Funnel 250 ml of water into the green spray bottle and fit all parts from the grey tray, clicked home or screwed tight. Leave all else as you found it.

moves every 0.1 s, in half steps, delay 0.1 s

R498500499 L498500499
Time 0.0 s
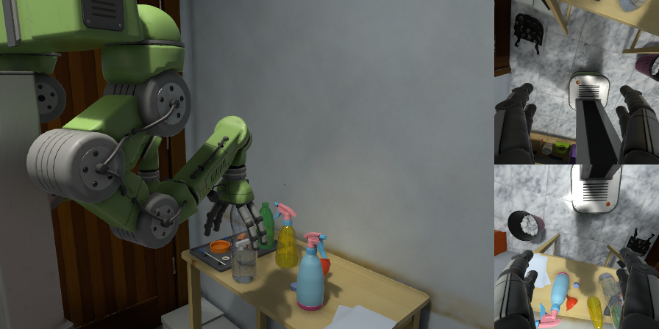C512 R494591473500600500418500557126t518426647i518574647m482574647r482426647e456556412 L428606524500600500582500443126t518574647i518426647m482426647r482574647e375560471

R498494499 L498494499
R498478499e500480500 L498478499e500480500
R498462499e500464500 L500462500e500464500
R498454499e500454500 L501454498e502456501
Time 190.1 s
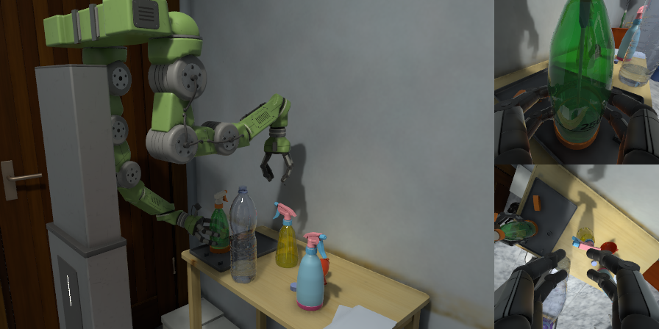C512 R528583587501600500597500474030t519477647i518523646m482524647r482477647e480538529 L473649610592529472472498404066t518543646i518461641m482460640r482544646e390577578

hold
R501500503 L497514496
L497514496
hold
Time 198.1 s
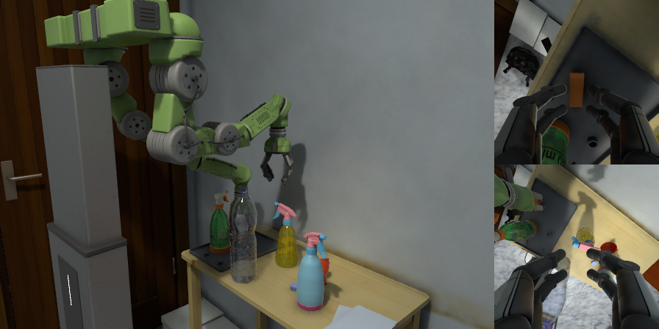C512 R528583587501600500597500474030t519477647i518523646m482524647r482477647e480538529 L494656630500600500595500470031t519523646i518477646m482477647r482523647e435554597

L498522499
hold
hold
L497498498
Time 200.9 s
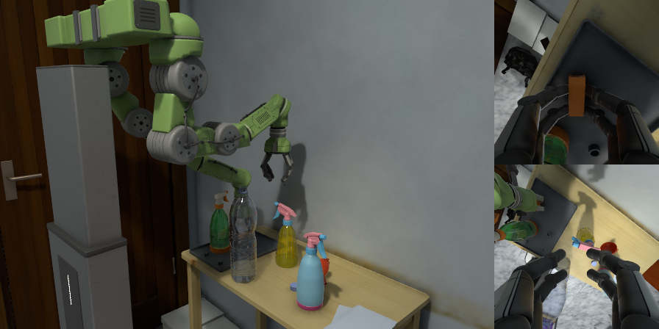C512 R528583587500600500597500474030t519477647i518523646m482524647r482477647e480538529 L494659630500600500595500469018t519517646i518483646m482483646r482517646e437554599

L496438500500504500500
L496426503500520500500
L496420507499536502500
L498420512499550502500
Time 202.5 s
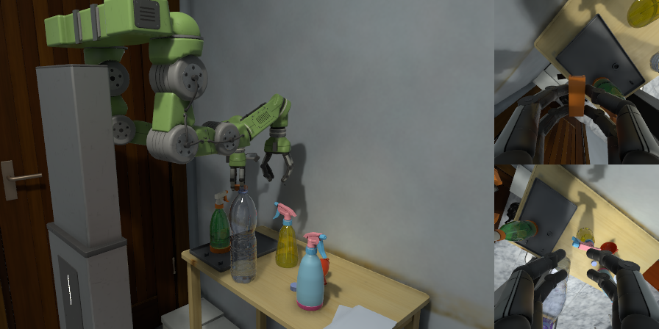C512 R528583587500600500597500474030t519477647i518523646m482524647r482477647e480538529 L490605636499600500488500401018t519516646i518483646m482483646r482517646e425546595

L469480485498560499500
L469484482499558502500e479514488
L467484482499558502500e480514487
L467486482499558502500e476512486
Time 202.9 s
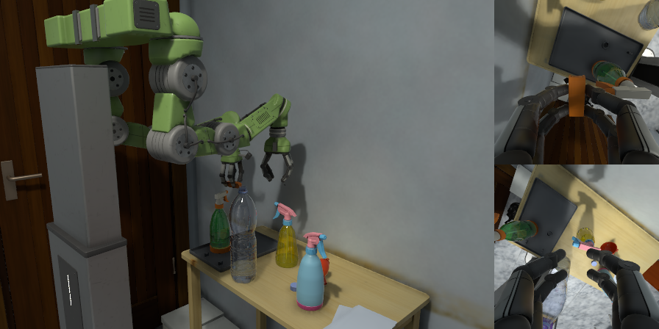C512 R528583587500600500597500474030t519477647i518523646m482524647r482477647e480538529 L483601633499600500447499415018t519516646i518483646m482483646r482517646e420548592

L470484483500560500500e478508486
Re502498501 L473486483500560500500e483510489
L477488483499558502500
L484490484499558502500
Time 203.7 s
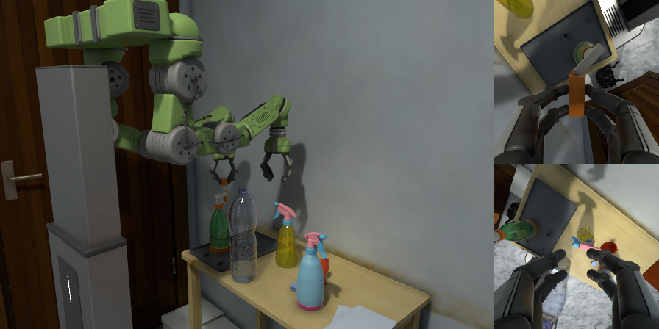C512 R528583587500600500597500474030t519477647i518523646m482524647r482477647e480538529 L476596627500600501401500486018t519516646i518483646m482483646r482517646e413552587

L510494487497558501500
L513494489500558500500
L511496488500556500500
L509496489500548500500
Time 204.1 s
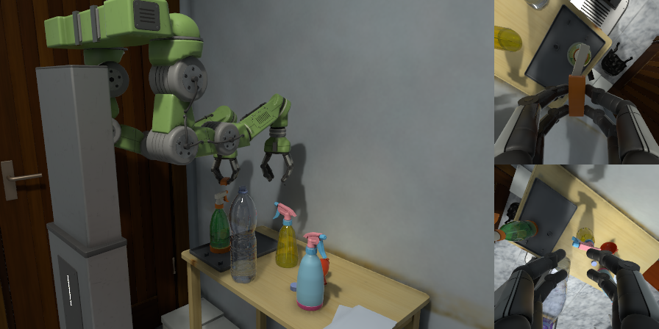C512 R528583587501600500597500474030t519477647i518523646m482524647r482477647e480538529 L479595624499600500404499530018t519516646i518483646m482483646r482517646e415553587

L508496490500536500500
L503498495500520500500
hold
hold
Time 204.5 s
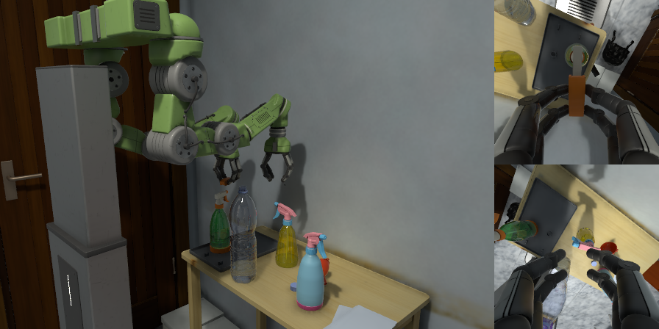C512 R528583587501600500597500474030t519477647i518523646m482524647r482477647e480538529 L480595623499600500413499550018t519516646i518483646m482483646r482517646e416553586

hold
hold
hold
L498500499
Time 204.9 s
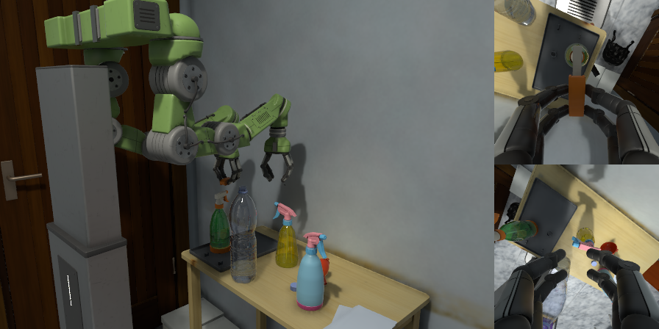C512 R528583587501600500597500474030t519477647i518523646m482524647r482477647e480538529 L480595623499600500413499550018t519516646i518483646m482483646r482517646e416553587

hold
hold
hold
L489500483500502500500
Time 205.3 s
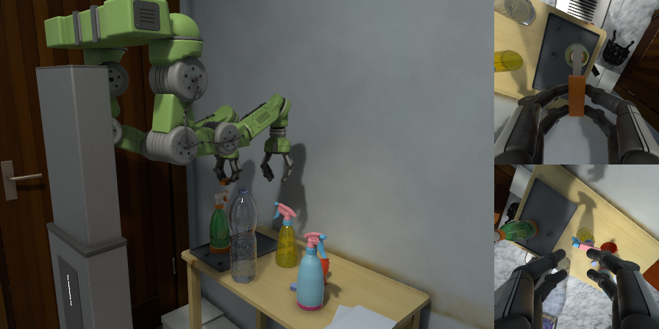C512 R528583587501600500597500474030t519477647i518523646m482524647r482477647e480538529 L480595623499600500413499550018t519516646i518483646m482483646r482517646e416554587

L478504465499504497500
L472506455499504497500
L473508453500504500500
L478514465
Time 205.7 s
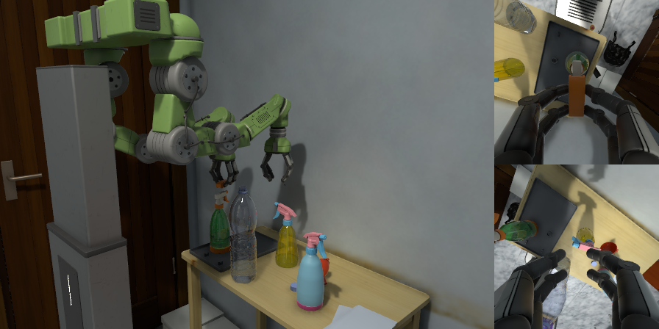C512 R528583587500600500597500474030t519477647i518523646m482524647r482477647e480538529 L477596616501600500414500552018t519516646i518483646m482483646r482517646e411555583

L487518482
L495514493
hold
hold
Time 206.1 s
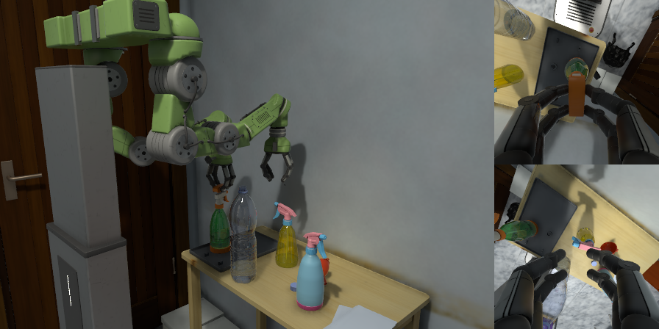C512 R528583587500600500597500474030t519477647i518523646m482524647r482477647e480538529 L474599612500600500415500552018t519516646i518483646m482483646r482517646e407557580

hold
L497500498498502499500
L497502498
L497506498
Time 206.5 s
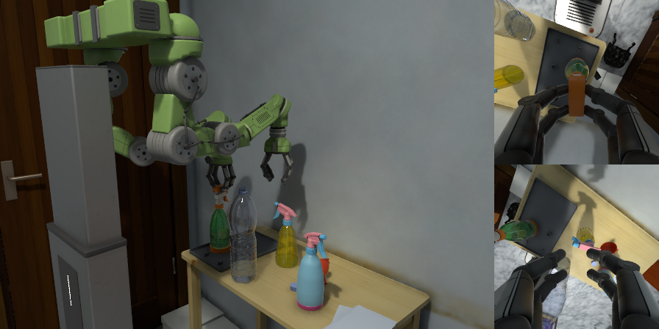C512 R528583587501600500597500474030t519477647i518523646m482524647r482477647e480538529 L474599612500600499415501553018t519516646i518483646m482483646r482517646e407557580

L498506499
L498508499
L498508499
L498510499
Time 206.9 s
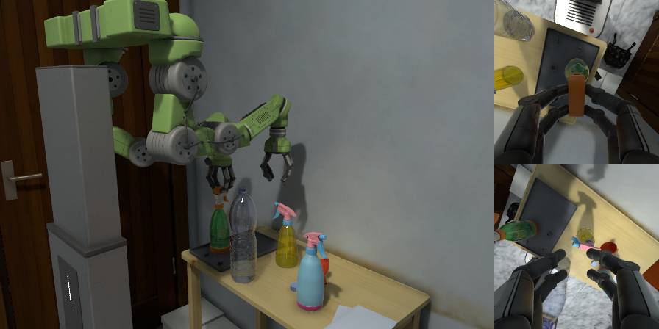C512 R528583587501600500597500474030t519477647i518523646m482524647r482477647e480538529 L474601612500600499415501553018t519516646i518483646m482483646r482517646e407558580

L498508499
L497508498
hold
hold
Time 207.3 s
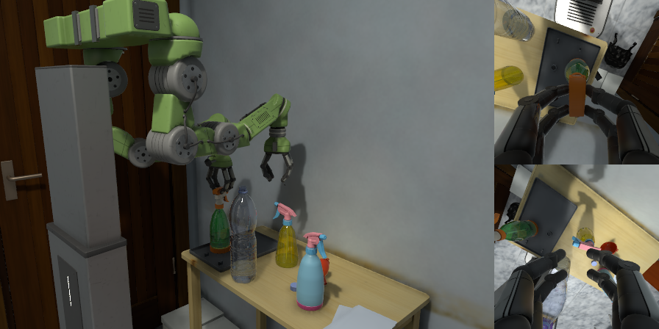C512 R528583587501600500597500474030t519477647i518523646m482524647r482477647e480538529 L474602612501600499415501553017t519517646i518484645m482484646r482517646e407558580

L498498499t500486494i500519492m500519492
L498490499502498501500
L498486499502498501500
L497482498
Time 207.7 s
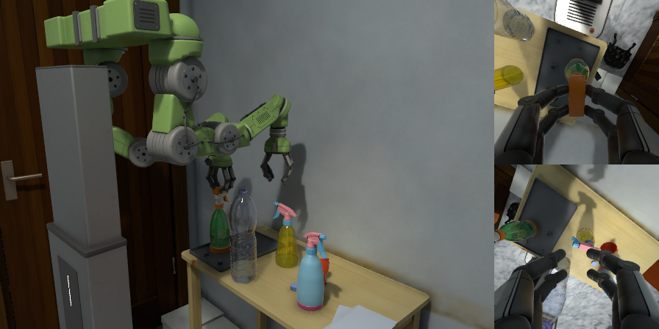C512 R528583587500600500597500474030t519477647i518523646m482524647r482477647e480538529 L474601612500600499415500552017t519517646i518483645m482484646r482517646e407558580

hold
L497494498
hold
hold
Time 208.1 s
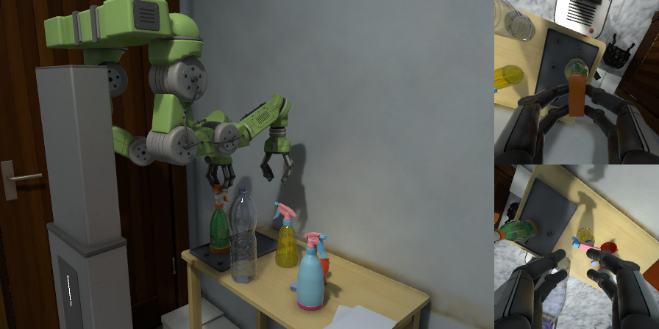C512 R528583587501600500597500474030t519477647i518523646m482524647r482477647e480538529 L474599612500600500415500552017t519517646i518483645m482484646r482517646e407557580

L500502500
L500504500501498503500
L501506498
L501506498
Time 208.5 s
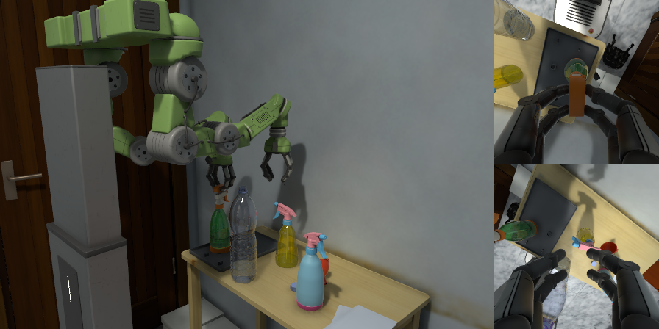C512 R528583587501600500597500474030t519477647i518523646m482524647r482477647e480538529 L474600612499600500414499552017t519517646i518483645m482484646r482517646e408557580

L498508499
L498510499
L498510499
L498510499
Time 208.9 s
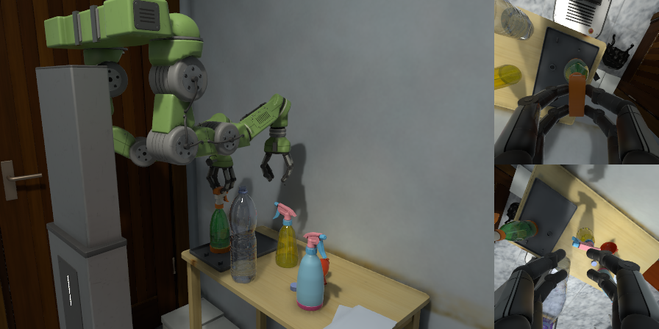C512 R528583587501600500597500474030t519477647i518523646m482524647r482477647e480538529 L475602612499600500414499551017t519517646i518483645m482484646r482517646e408558580

hold
hold
hold
L497502498
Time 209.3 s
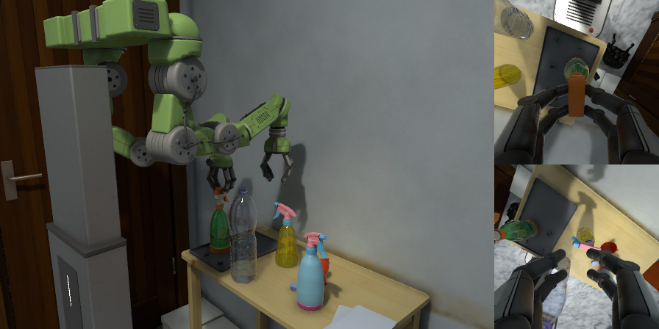C512 R528583587501600500597500474030t519477647i518523646m482524647r482477647e480538529 L475602612499600500414499552017t519516646i518483645m482483646r482517646e408558580

L495494497
L495488497500502500500
L497484498
L497488498
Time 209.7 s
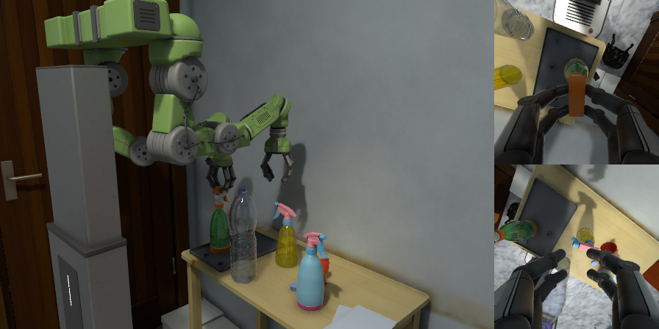C512 R528583587500600500597500474030t519477647i518523646m482524647r482477647e480538529 L475600612499600500415499552017t519516646i518483645m482483646r482517646e408557580

hold
hold
hold
L498502499
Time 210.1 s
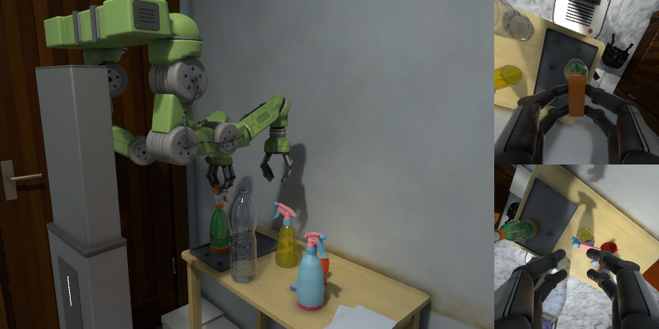C512 R528583587501600500597500474030t519477647i518523646m482524647r482477647e480538529 L474599612499600500415499552017t519516646i518483645m482483646r482517646e408556580

L498504499502498501500
L498504499
L499506497
L499508497
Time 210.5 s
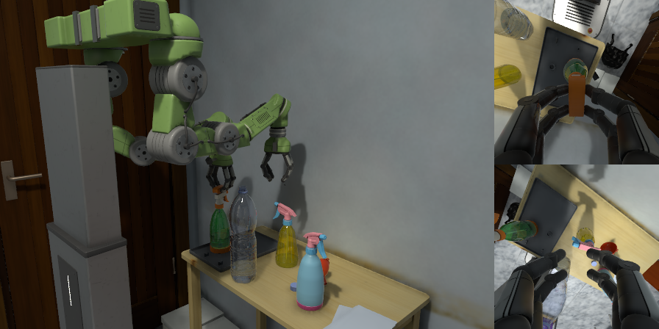C512 R528583587501600500597500474030t519477647i518523646m482524647r482477647e480538529 L474600612498600501414498552017t519516646i518483645m482483646r482517646e408557580

L498508499
L498508499
L498508499
L498506499
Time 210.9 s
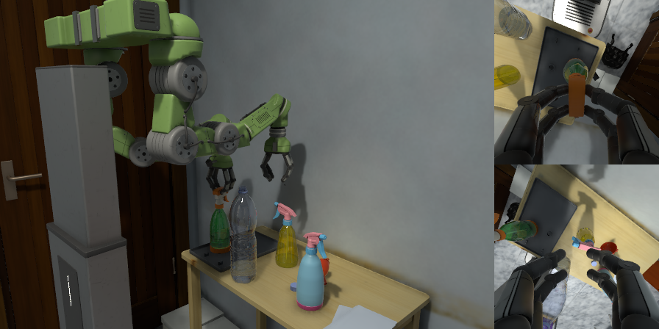C512 R528583587501600500597500474030t519477647i518523646m482524647r482477647e480538529 L474602612498600501414498552017t519516646i518483645m482483646r482517646e407558580

hold
hold
hold
L498502499
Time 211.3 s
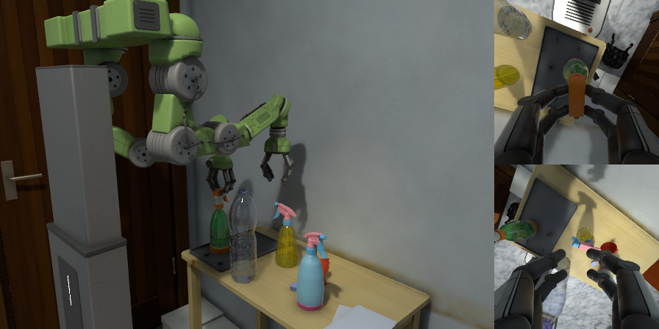C512 R528583587501600500597500474030t519477647i518523646m482524647r482477647e480538529 L474603612498600501414498552017t519516646i518483645m482483646r482517646e407558580

L498508499
L498512499
L498512499
L498512499
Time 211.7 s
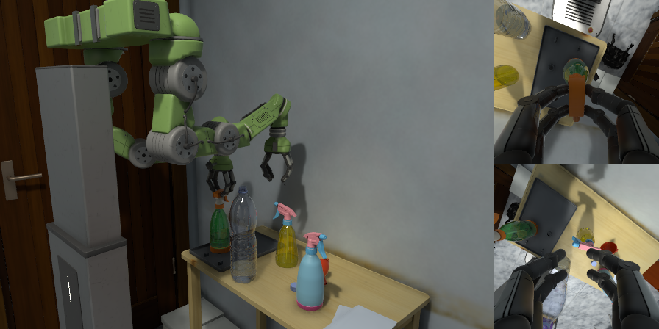C512 R528583587501600500597500474030t519477647i518523646m482524647r482477647e480538529 L474605612498600501414498552017t519516646i518483645m482483646r482517646e407559580

L498512499
L497516498
L497518498
L497520498i500519493
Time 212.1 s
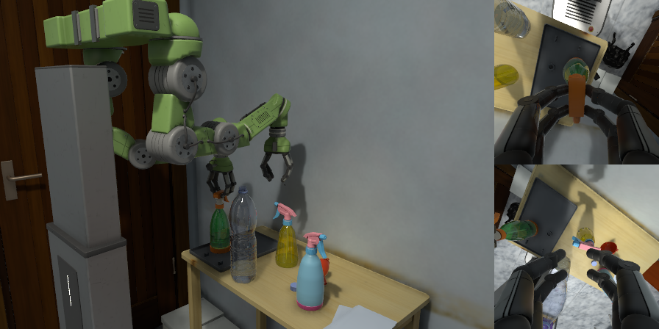C512 R528583587501600500597500474030t519477647i518523646m482524647r482477647e480538529 L475606612499600501414498552017t519516645i518483645m482483646r482517646e407560580

L495522497
L495524497
hold
hold
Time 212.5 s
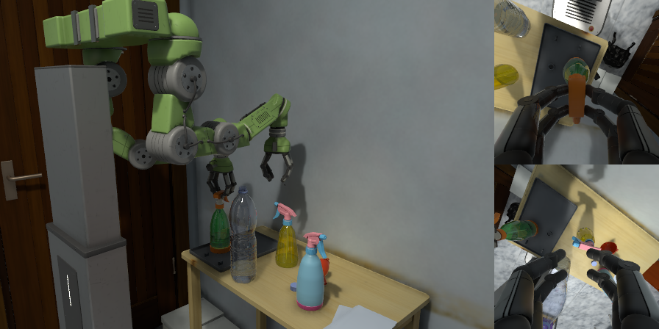C512 R528583587501600500597500474030t519477647i518523646m482524647r482477647e480538529 L475606612499600501414498552017t519516645i518483645m482484645r482517646e407560580

hold
L495524497
hold
hold
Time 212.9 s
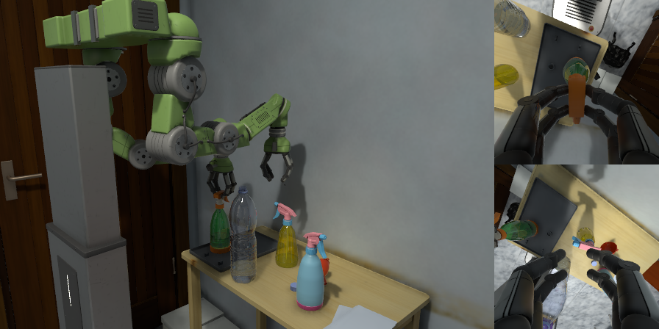C512 R528583587501600500597499474030t519477647i518523646m482524647r482477647e480538529 L475606612499600501414498552017t519516645i518483645m482484645r482517646e408560580

hold
hold
hold
L497508498t500493498i500510497m500510497r500489497
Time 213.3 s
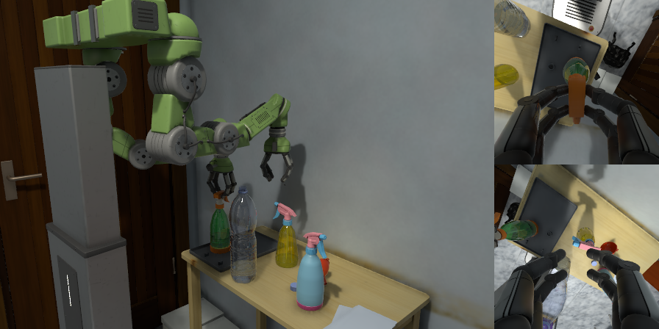C512 R528583587501600500597499474030t519477647i518523646m482524647r482477647e480538529 L475606612499600501414498552017t519516645i518483645m482484645r482517646e408560580

L495512497t500499500i500501500m500501500r500499500
L495512497t500501500i500499500m500499500r500501500
L493508496t500502500i500499500m500499500r500501500
L497496498t500502500i500499500m500499500r500501500
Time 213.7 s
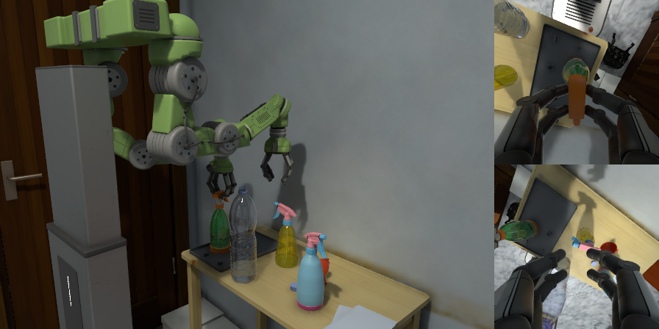C512 R528583587500600500597500474030t519477647i518523646m482524647r482477647e480538529 L475607612498600501414498552021t519518646i518481646m482482646r482519646e407560580

L497488498t500502500i500498500m500498500r500502500
L497474498t500509500i500491500m500490500r500510500
L497460498t500512501i500487501m500487501r500514500
L497446501t500510501r500511500
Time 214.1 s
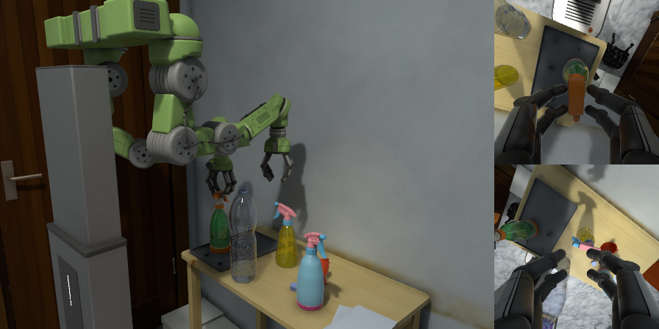C512 R528583587501600500597500474030t519477647i518523646m482524647r482477647e480538529 L474604612498600501414498552032t519525646i518476646m482476646r482524647e407559580

L495442509t500506500
L483448534i500497500m500497500
L470458561
L462468580
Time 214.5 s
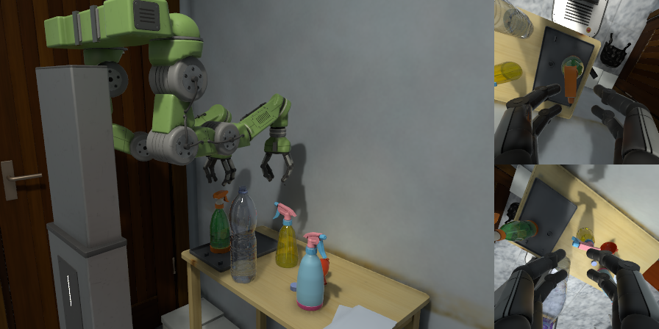C512 R528583587500600500597500474030t519477647i518523646m482524647r482477647e480538529 L472593617498600501414498552049t519533646i518468647m482468647r482532647e408553581

L459476590
L458480589
L461484582
L470486561
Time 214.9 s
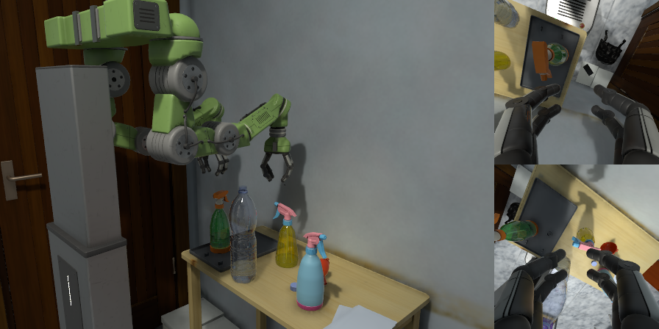C512 R528583587501600500597500474030t519477647i518523646m482524647r482477647e480538529 L464588635498600500414499552050t519533646i518467647m482467647r482533647e408549587

L479490541
L489494519
hold
hold
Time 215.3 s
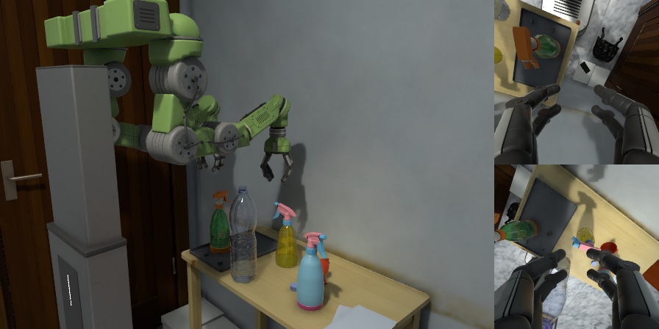C512 R528583587501600500597500474030t519477647i518523646m482524647r482477647e480538529 L460586643498600500414498552050t519533646i518467647m482467647r482533647e409548592

hold
hold
hold
hold
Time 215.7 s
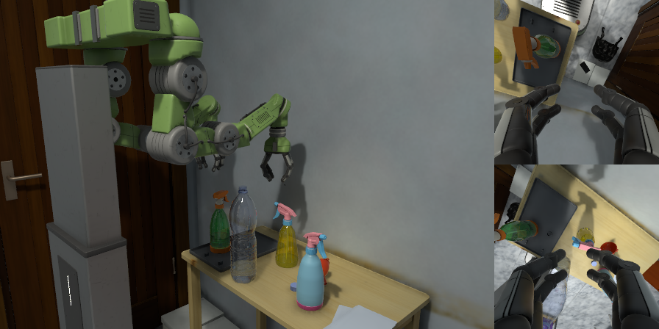C512 R528583587501600500597500474030t519477647i518523646m482524647r482477647e480538529 L460586643498600501414498552050t519533646i518467647m482467647r482533647e409548592

hold
hold
hold
hold
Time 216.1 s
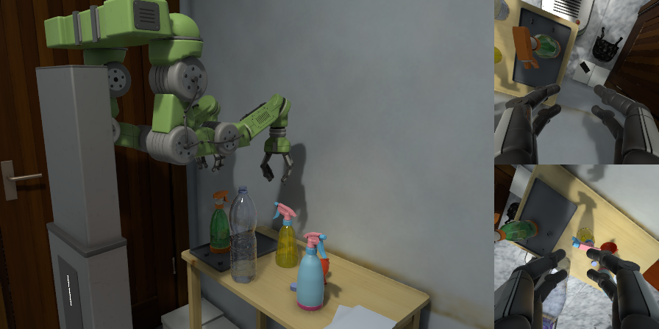C512 R528583587501600500597500474030t519477647i518523646m482524647r482477647e480538529 L460586643498600501414498552050t519533646i518467647m482467647r482533647e409548592

hold
hold
hold
hold
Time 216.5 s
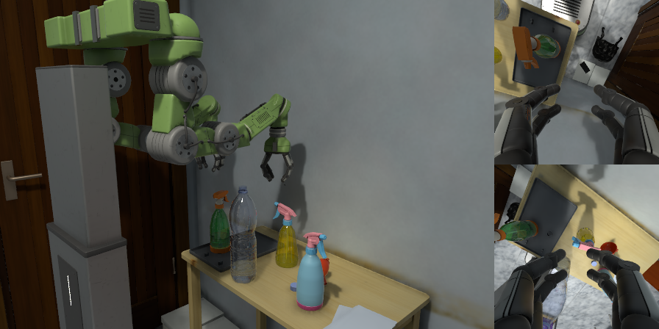C512 R528583587501600500597500474030t519477647i518523646m482524647r482477647e480538529 L460586643498600501414498552050t519533646i518467647m482467647r482533647e409548592

hold
hold
hold
hold
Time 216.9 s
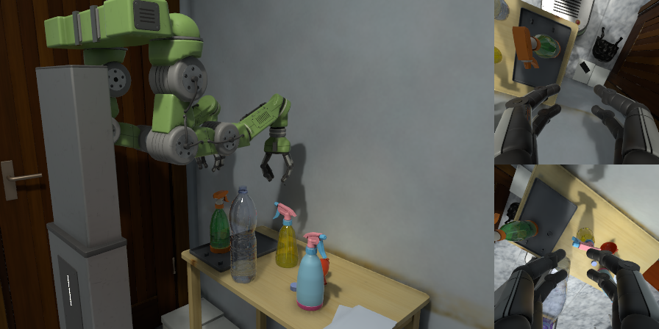C512 R528583587501600500597500474030t519477647i518523646m482524647r482477647e480538529 L460586643498600501414498552050t519533646i518467647m482467647r482533647e409548592

done
